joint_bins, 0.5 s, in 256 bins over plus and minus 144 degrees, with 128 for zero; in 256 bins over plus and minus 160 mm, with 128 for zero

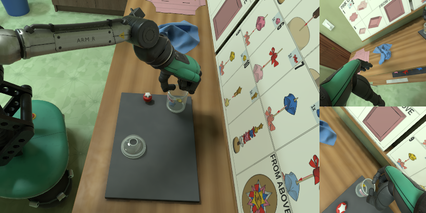R joints 65 65 -74 82 60 -42 30, 592 -408 79, 2 -1 -100, 100 -7 2, 6, tips 18 31 107, 19 59 108, 6 44 66, -10 41 59, -21 41 53. L joints 36 3 -43 120 -2 -114 42, 431 -8 208, 0 0 -100, -100 0 0, 96, tips 15 12 123, 21 -106 124, 4 -106 125, -13 -107 122, -28 -104 102. Torso joints 277. Camera 369 -799 538, 26 59 -76, 94 -33 6

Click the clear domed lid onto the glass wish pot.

127 136 129 135 132 129 126 120 126 111 141 125 149 141 128 128 132 128 128 132 128 128 130 128 128 128 128 128 128 128 255 128 128 128 128 128 128 128 128 128 128 128 128 128 128 128 128
